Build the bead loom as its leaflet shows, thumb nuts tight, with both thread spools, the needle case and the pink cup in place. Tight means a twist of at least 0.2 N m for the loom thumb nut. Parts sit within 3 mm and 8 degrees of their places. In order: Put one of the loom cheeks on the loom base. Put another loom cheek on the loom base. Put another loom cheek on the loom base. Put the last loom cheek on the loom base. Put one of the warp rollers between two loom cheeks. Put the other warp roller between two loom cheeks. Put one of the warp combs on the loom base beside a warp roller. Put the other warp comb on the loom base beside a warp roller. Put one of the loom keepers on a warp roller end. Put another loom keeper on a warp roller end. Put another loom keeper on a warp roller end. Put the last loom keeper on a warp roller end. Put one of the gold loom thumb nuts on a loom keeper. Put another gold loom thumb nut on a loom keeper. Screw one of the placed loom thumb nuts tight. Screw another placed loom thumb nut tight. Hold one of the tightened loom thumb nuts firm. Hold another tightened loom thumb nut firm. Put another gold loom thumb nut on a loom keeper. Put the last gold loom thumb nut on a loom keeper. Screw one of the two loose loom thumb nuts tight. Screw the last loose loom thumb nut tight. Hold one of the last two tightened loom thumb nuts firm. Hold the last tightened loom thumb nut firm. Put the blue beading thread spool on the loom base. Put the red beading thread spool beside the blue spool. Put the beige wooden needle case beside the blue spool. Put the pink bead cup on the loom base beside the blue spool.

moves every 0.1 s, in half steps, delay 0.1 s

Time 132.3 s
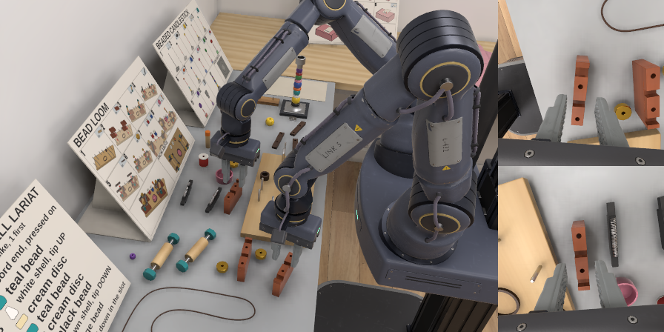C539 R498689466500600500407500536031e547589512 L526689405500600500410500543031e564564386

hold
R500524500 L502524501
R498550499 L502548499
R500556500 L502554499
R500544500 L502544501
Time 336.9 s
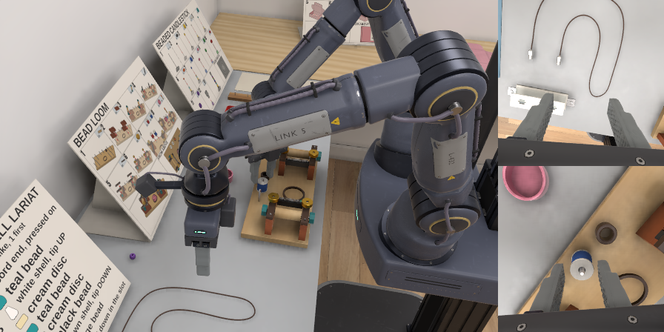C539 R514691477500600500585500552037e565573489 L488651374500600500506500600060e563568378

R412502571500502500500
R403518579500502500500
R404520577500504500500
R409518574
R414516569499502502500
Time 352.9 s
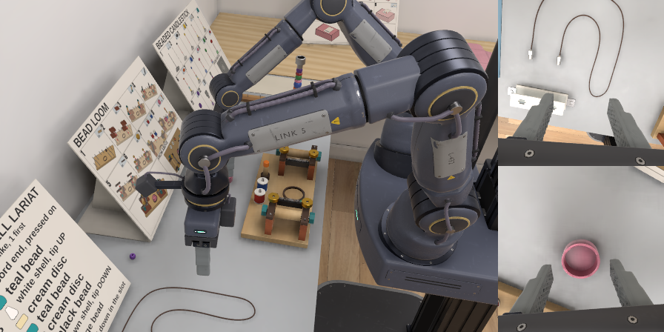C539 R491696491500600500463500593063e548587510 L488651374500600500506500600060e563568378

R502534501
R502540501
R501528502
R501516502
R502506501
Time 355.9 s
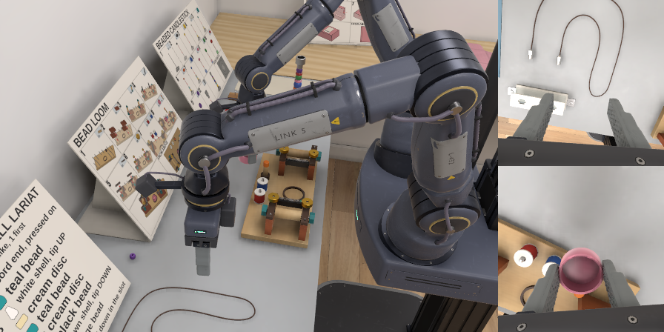C539 R509681483499600500463500593047e563573509 L488651374500600500506500600060e563568378

R619518453499498498500
R608538458499498498500
R589558465
R553564480500498500500
R523554492
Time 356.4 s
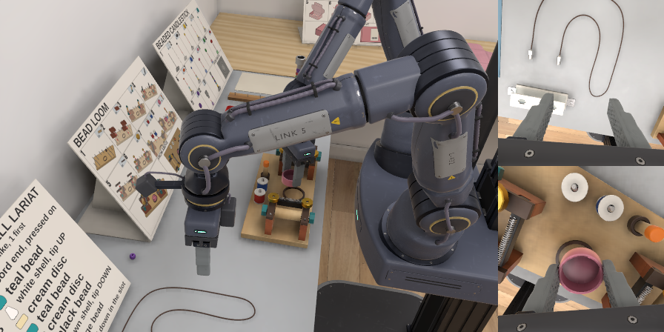C539 R536691472500600500461500592047e571568503 L488651374500600500506500600060e563568378

R506532500
hold
hold
R502498501
hold
R502502501
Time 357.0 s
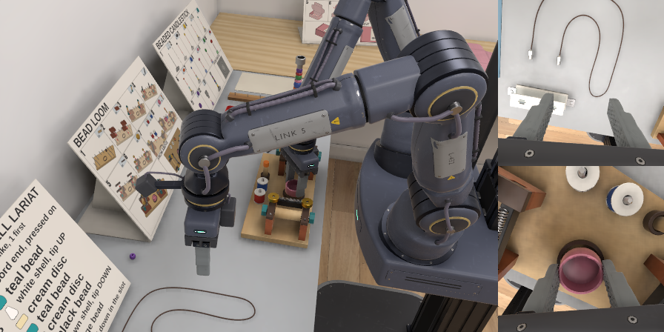C539 R537697471500600500460500592047e567570498 L488651374500600500506500600060e563568378

R502506501
R501510502
R501510502
R502510501
R502508501
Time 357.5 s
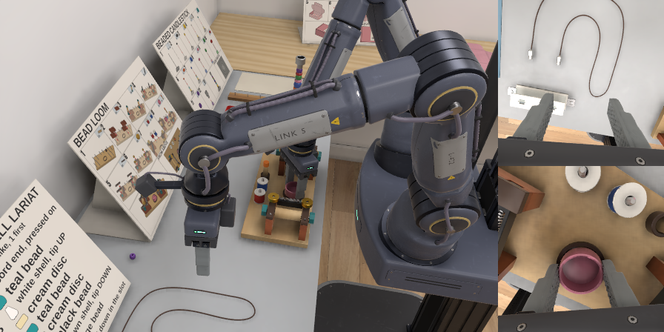C539 R537699471500600500460500592047e566571497 L488651374500600500506500600060e563568378

R502504501
hold
hold
R501500502500500500510
hold
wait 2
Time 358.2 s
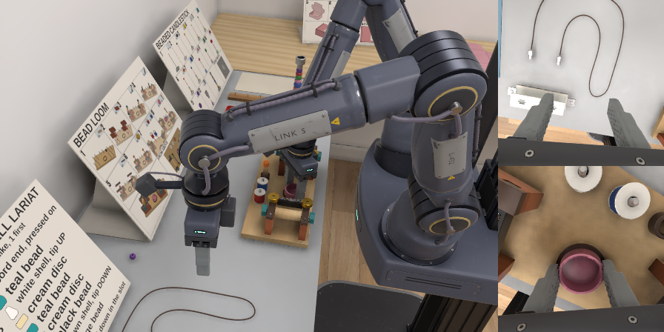C539 R537700471500600500460500592047e565572497 L488651374500600500506500600060e563568378

R504494501
R504472501
R503446505
R499416518500504500500
R495398538500508500523
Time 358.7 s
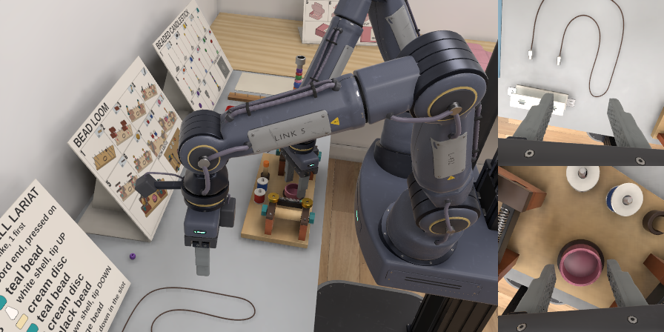C539 R537695472500600500460500592057e568569500 L488651374500600500506500600060e563568378

R494400567500514500500
R491414591500518500500
R488426603500520500500
R489434599500520500500
R492448581501516498500
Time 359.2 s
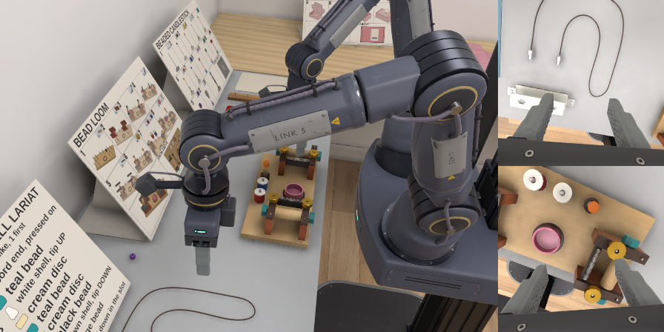C539 R534671489499600500472500596080e587562518 L488651374500600500506500600060e563568378

R497464555501510498500
R498482529502506501500
hold
hold
hold
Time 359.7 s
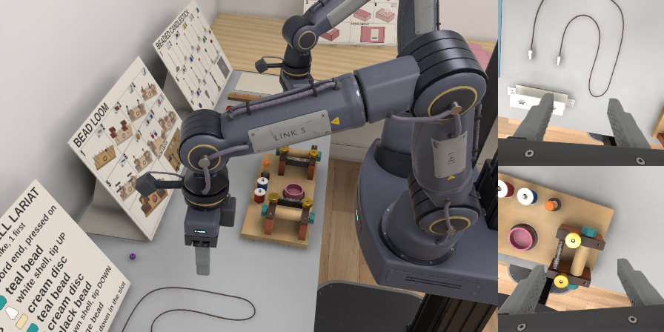C539 R533663501500600500481500598080e594561523 L488651374500600500506500600060e563568378

hold
hold
hold
hold
hold
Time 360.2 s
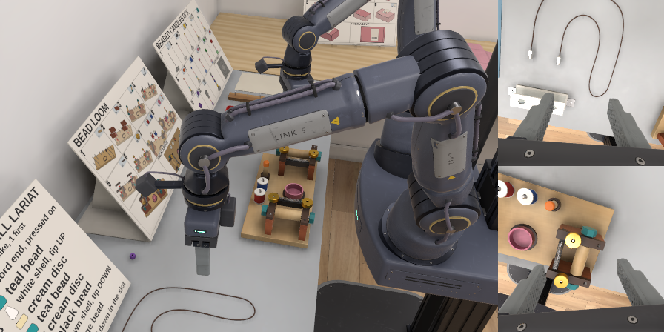C539 R533663501500600500481500598080e594561523 L488651374500600500506500600060e563568379

hold
hold
hold
hold
hold
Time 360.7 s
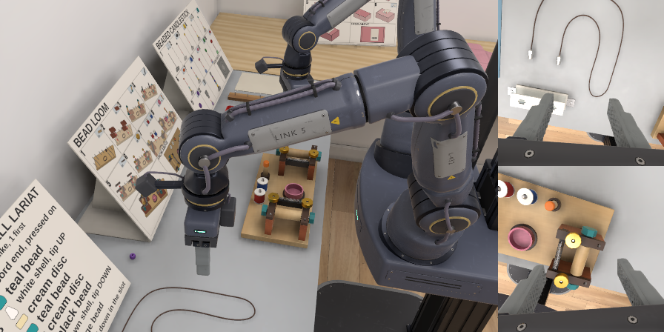C539 R533663501500600500481500598080e594561523 L488651374500600500506500600060e563568379

done
